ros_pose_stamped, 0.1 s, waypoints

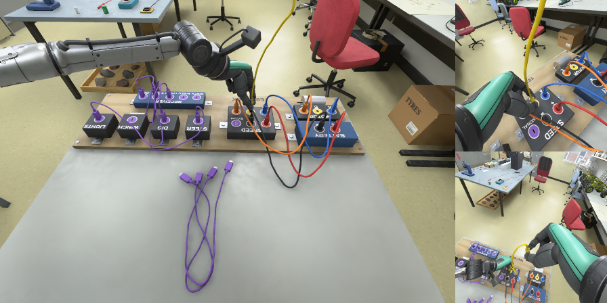R 587 -121 452, 4 41 -91, 100 -8 1, 0, tips 14 36 125, 16 57 126, 7 45 64, -10 43 57, -22 42 51. L 599 -61 70, -16 -39 -91, -94 35 1, 1, tips 15 -35 124, 16 -56 125, 7 -45 63, -10 -42 57, -22 -41 51. Base. Head 0 40. Camera 163 0 398, 64 0 -77, 0 -100 0
right_pose: {position: {x: 0.5867, y: -0.1206, z: 0.4522}, orientation: {x: -0.718, y: -0.664, z: -0.155, w: 0.139}}
right_gripper: {position: 0.0003}
right_thumb: {thumb_x: 0.0143, thumb_y: 0.0360, thumb_z: 0.1247}
right_index: {index_x: 0.0157, index_y: 0.0574, index_z: 0.1263}
right_middle: {middle_x: 0.0068, middle_y: 0.0452, middle_z: 0.0636}
right_ring: {ring_x: -0.0101, ring_y: 0.0431, ring_z: 0.0567}
right_little: {little_x: -0.0216, little_y: 0.0416, little_z: 0.0514}
left_pose: {position: {x: 0.5991, y: -0.0612, z: 0.0700}, orientation: {x: 0.559, y: -0.801, z: 0.116, w: 0.180}}
left_gripper: {position: 0.0009}
left_thumb: {thumb_x: 0.0153, thumb_y: -0.0346, thumb_z: 0.1242}
left_index: {index_x: 0.0160, index_y: -0.0561, index_z: 0.1254}
left_middle: {middle_x: 0.0068, middle_y: -0.0449, middle_z: 0.0634}
left_ring: {ring_x: -0.0101, ring_y: -0.0417, ring_z: 0.0570}
left_little: {little_x: -0.0218, little_y: -0.0414, little_z: 0.0513}
base: {forward: 0.0000, left: 0.0000, turn_left: 0.000}
head: {pan: 0.000, tilt: 0.697}

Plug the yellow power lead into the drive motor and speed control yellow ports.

right_pose: {position: {x: 0.5873, y: -0.1205, z: 0.4517}, orientation: {x: -0.721, y: -0.661, z: -0.156, w: 0.138}}
right_gripper: {position: 0.0000}
right_thumb: {thumb_x: 0.0166, thumb_y: 0.0460, thumb_z: 0.1216}
right_index: {index_x: 0.0170, index_y: 0.0470, index_z: 0.1230}
right_middle: {middle_x: 0.0066, middle_y: 0.0446, middle_z: 0.0632}
right_ring: {ring_x: -0.0105, ring_y: 0.0429, ring_z: 0.0558}
right_little: {little_x: -0.0210, little_y: 0.0405, little_z: 0.0521}
left_pose: {position: {x: 0.5984, y: -0.0615, z: 0.0679}, orientation: {x: 0.556, y: -0.803, z: 0.115, w: 0.181}}
left_gripper: {position: 0.0002}
left_thumb: {thumb_x: 0.0160, thumb_y: -0.0422, thumb_z: 0.1220}
left_index: {index_x: 0.0170, index_y: -0.0480, index_z: 0.1227}
left_ring: {ring_x: -0.0102, ring_y: -0.0419, ring_z: 0.0568}
left_little: {little_x: -0.0214, little_y: -0.0414, little_z: 0.0513}
head: {pan: 0.003, tilt: 0.695}
